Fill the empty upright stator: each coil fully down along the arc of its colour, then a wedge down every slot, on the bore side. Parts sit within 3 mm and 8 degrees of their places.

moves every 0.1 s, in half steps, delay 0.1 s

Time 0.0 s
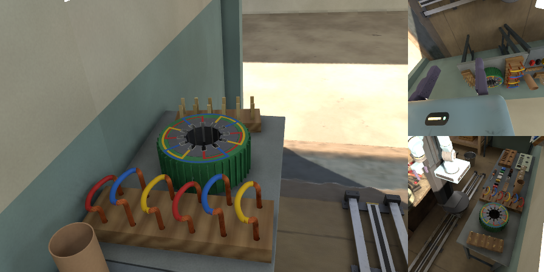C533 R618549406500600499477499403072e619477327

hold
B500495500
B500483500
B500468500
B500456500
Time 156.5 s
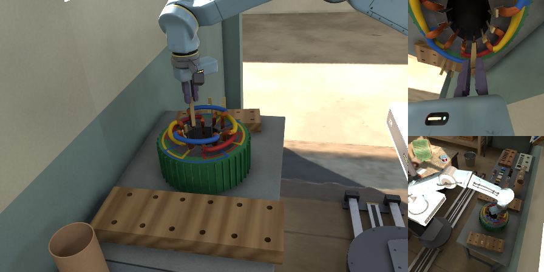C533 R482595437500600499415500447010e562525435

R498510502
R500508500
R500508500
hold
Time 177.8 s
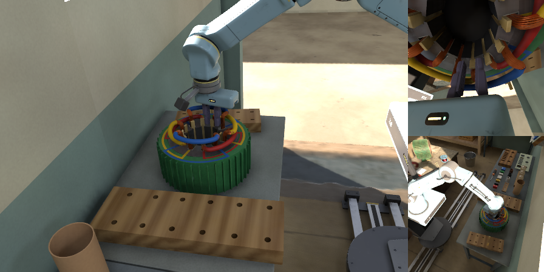C533 R494613439501600500412501547015e564522426

hold
hold
hold
hold
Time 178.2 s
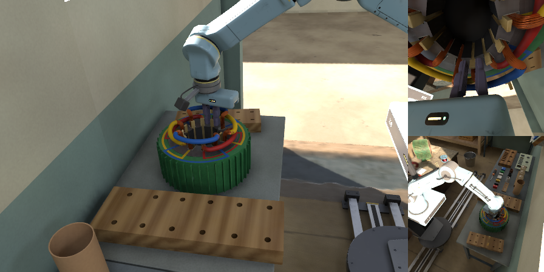C533 R494612439501600500412501547015e564522426

hold
R500482500
R500464500
R499448504
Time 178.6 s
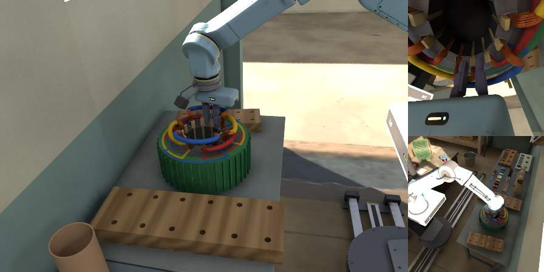C533 R494610439501600500412501547015e565522426

R500444512500496500507
R497456540500486500500
R493476570500474502500
R489496600500464500500
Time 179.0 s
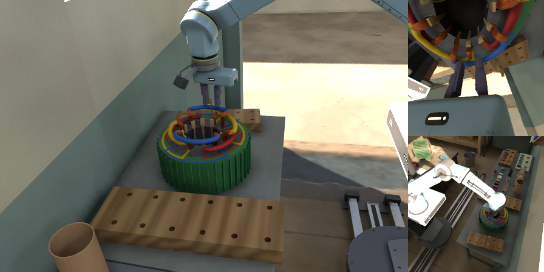C533 R493600445501600500409501541022e567517429

R491504614500460500500
R490520606500464500500
R492534586500470500500
R494552554500480500500
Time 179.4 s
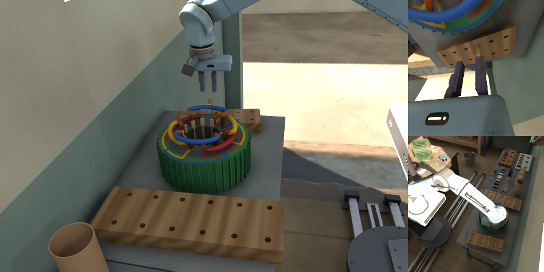C533 R491602467501600500401501514022e565521444

R497556526500490502500
R499542508
R502524502
R500510500
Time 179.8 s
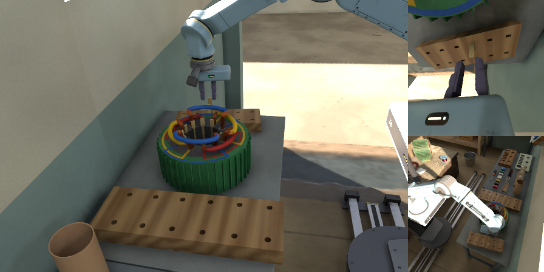C533 R490612473500600499400500507022e562528450

hold
hold
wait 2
R500508500
R502518498502500498500
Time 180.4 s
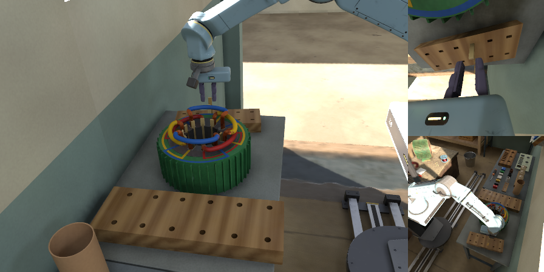C533 R490613473500600499400500507022e561528450

R502528498
R502530498
R504522501
R504510501
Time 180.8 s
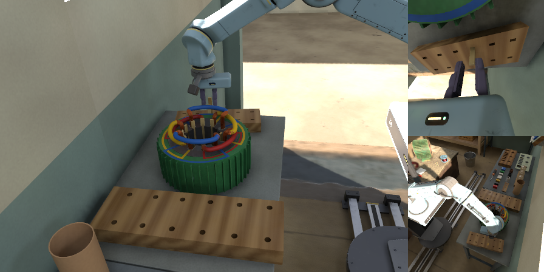C533 R491618472501600500400501507022e560530450

hold
hold
R500500500500500500478
hold
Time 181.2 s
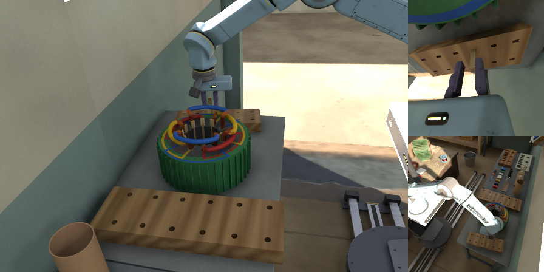C533 R491620473501600500400501507022e560530450

hold
hold
hold
hold
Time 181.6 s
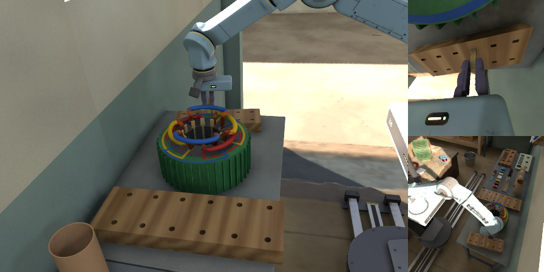C533 R491620473501600500400501507010e560530450

hold
hold
R500484500
R500464498
R502440498
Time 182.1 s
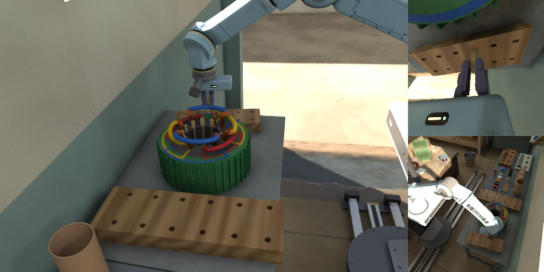C533 R491618473501600500400501507010e560530450

R502422498
R501406494500504500500
R501400484500510500500
R506406458500528500500
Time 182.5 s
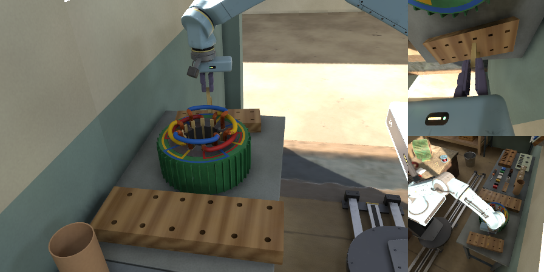C533 R491602472500600500400500508010e564522448

R510422435500546500500
R513436411500562500500
R515446397500572500500
R516468393500574500500
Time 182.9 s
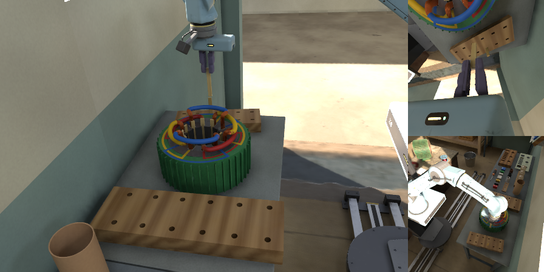C533 R493584459500600501408500540010e570513438

R515492399500570500500
R511514423498554500500
R508530449498538500500
R505546472500522500500
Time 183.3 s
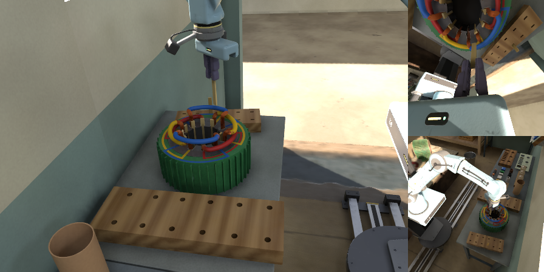C533 R497581437500600501439499579010e574510422

R502554488500508500500
R500548498500502500500
R500534500
R498520498
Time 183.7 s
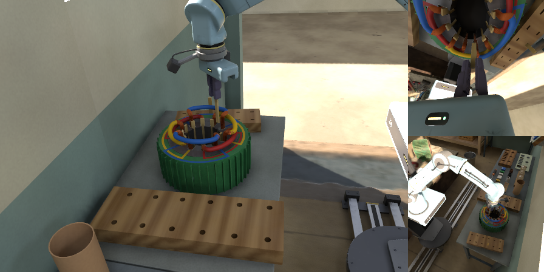C533 R497591434500600501447500585010e573512419

R500510500
hold
hold
hold
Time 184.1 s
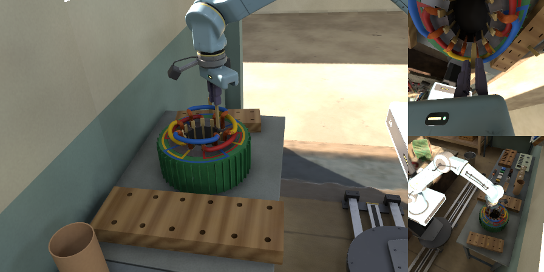C533 R497594434500600501447500585010e572513418

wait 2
R502500500
R504502503e502494509
R507504503
R507506505500502502500
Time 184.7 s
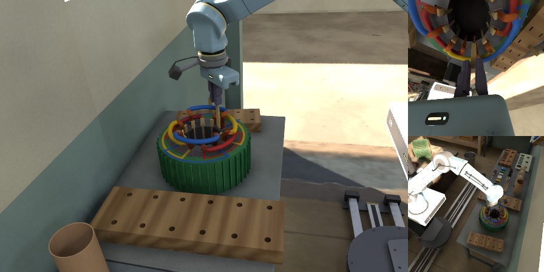C533 R498594434500600501447500585010e572513419

R506508503
R504508503
R500508502
R500510500
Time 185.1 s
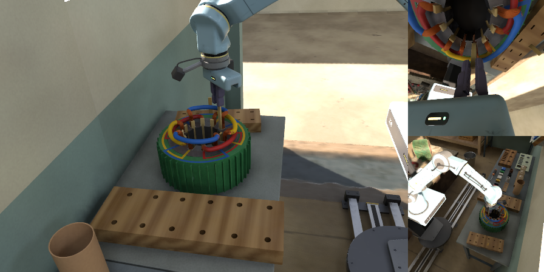C533 R499596435499600501448499585010e573512419

R500508500
R500506500
hold
hold
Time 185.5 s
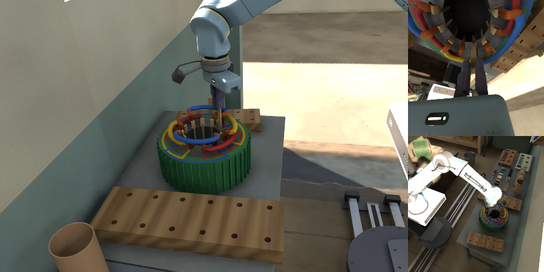C533 R499598435499600501448499585010e572513419

hold
R500508500
R500520500
R498534500
R498542498
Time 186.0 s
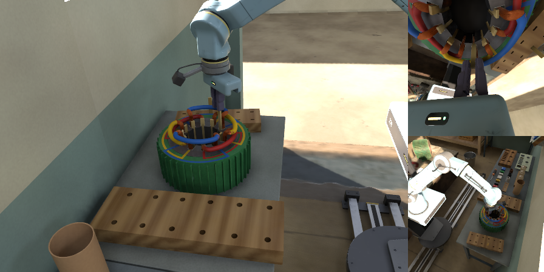C533 R499600435499600501448499585010e572513419

R498544498
R498538500
R500530500
R500522500
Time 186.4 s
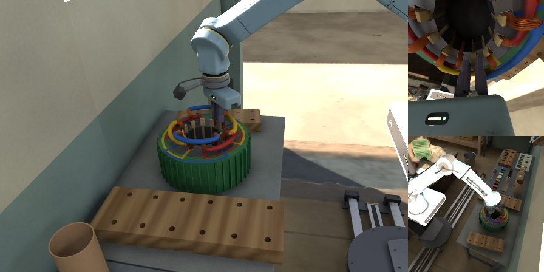C533 R499609435499600501448499585010e569517419

R500512500
R500506500
hold
hold
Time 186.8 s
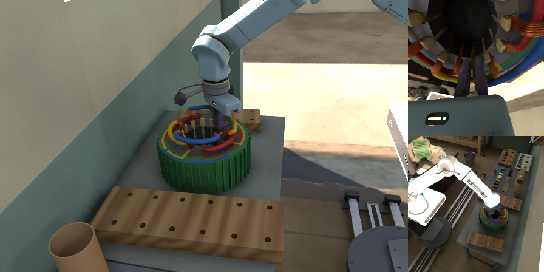C533 R499612435499600501448499585010e568519419

hold
R500500502500500500510
R498500502500500500505
hold
hold
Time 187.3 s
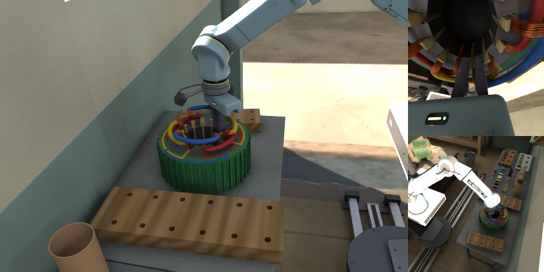C533 R499612435499600501448499585015e568519419

hold
hold
hold
R500484500
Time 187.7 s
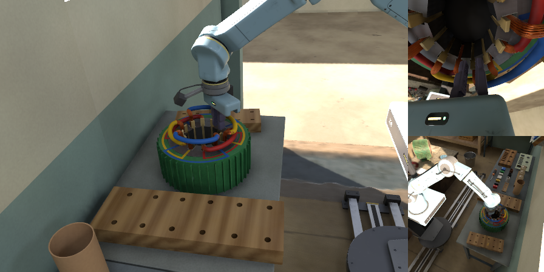C533 R498612435499600501448499585015e567519419

R500466502
R501448504500498500500
R500442510500494500507
R496454534500480500500
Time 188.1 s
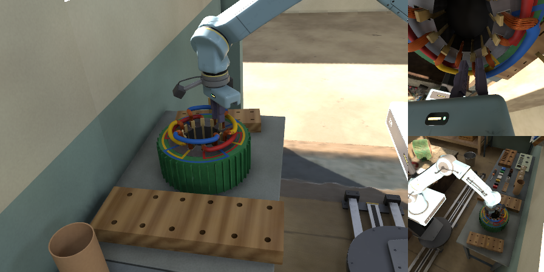C533 R498605435499600501447499585015e570516419

R490476563500466500500
R484494595500450500500
R482500615500438500500
R481504625500434500500
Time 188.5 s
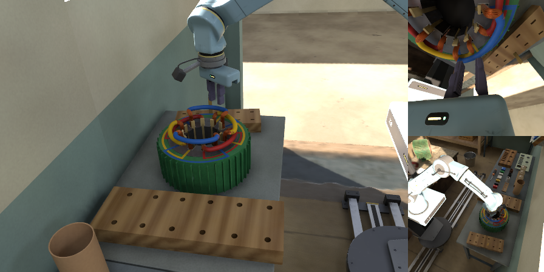C533 R496599448499600500428499569022e569515429

R481506621500434500500
R485510611500438498500
R488516595500448500500
R489534567502462500500
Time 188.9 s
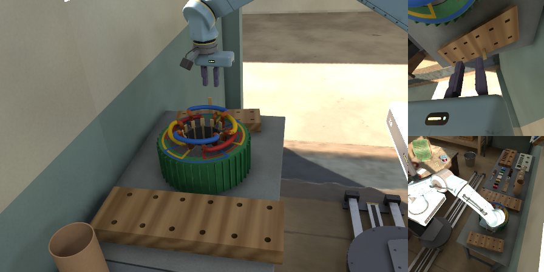C533 R492600474500600500404500527022e565521449

R493550539502476500500
R497550516
R499540506500498500500
R500524500
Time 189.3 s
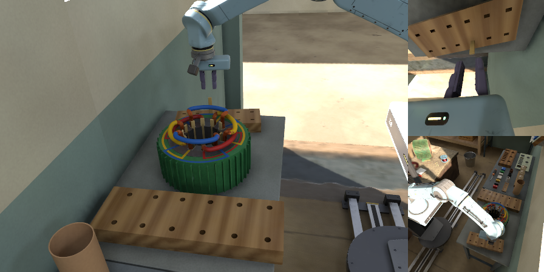C533 R491609484500600500400500508022e562529457

R500514500
R500504500
hold
hold
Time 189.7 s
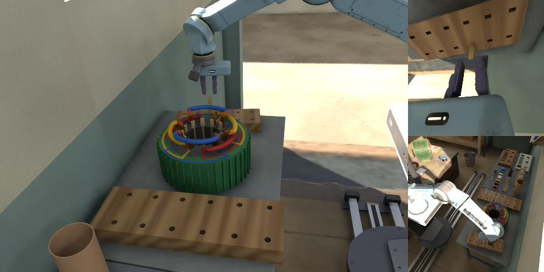C533 R491613485500600500400500507022e561531457

hold
hold
R500508498500498500500
R502516498
R502522498
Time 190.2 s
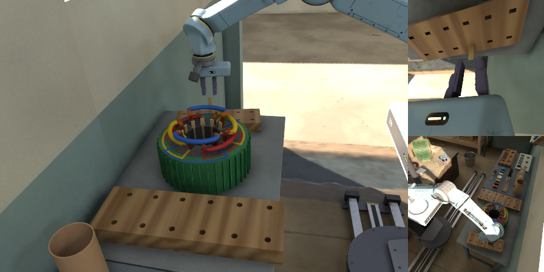C533 R491614484500600500400500507022e561531457

R504522499
R504518499
R504510501
hold
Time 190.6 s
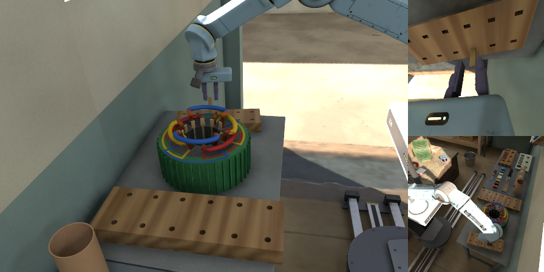C533 R492618484500600500400500507022e561532457

R502500500
R500500498500500498478
hold
hold
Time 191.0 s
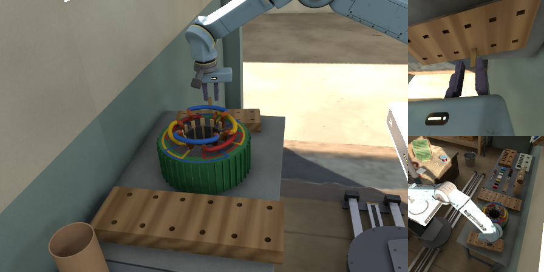C533 R492618484501600500400501507017e561532457

hold
hold
hold
hold
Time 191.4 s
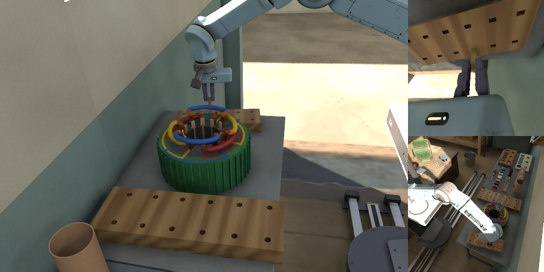C533 R492619484501600500400501507010e560532457

hold
R500484500
R500464500
R502440500
R500424500
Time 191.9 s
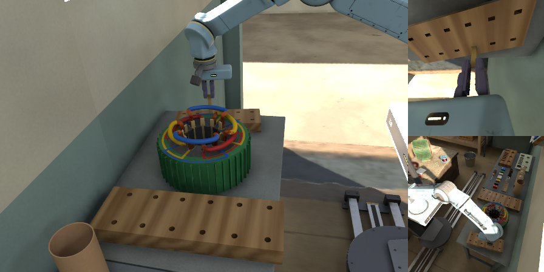C533 R492615484501600500400501507010e561530457

R501408494500504502500
R503406484500512500500
R505420462500528500500
R506442438500546500500
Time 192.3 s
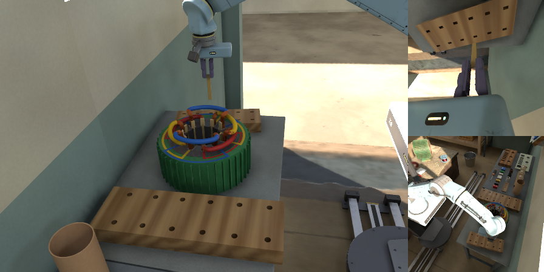C533 R492596483501600500401501511010e566522454

R508450412500566500500
R511450396500578500500
R515454389498584500500
R516464385498588500500
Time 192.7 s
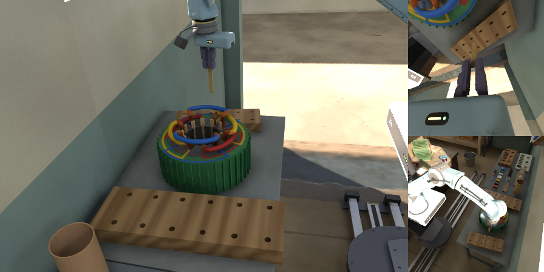C533 R494584465500600500416500554010e570513440

R516482385500590500500
R515496387500586500500
R512506405498572500500
R509516429498556500500
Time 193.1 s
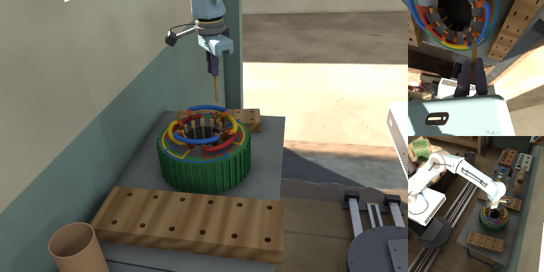C533 R498579440500600500466500594010e575509421

R506538456500536500500
R502554476500518500500
R501556492500508500500e489514494
R500544498
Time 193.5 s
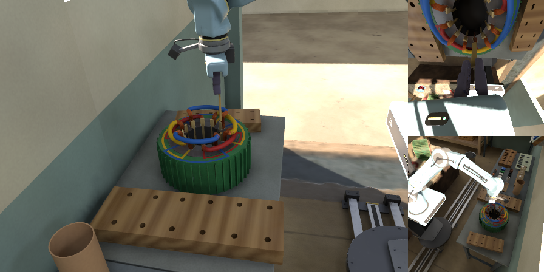C533 R499586429500600500496500600010e576511412

R500526500
R500514500
hold
hold
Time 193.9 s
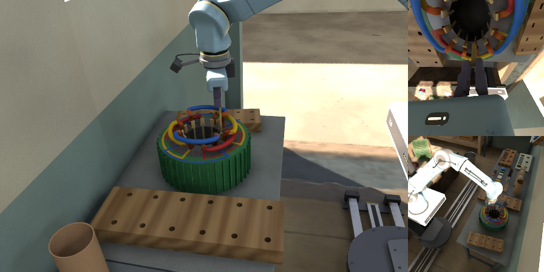C533 R499593429500600500497500600010e574513412

R498500500
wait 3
R502500500
R506502501
R508504501502502502500
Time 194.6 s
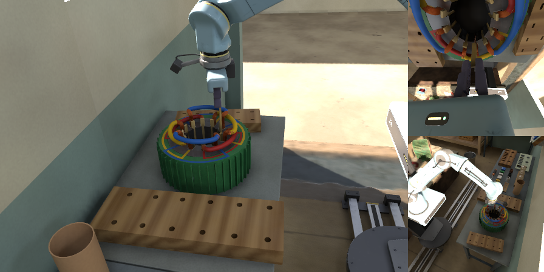C533 R499593429500600500497500600010e574513412

R508506501
R508508500
R504510501
R502510500
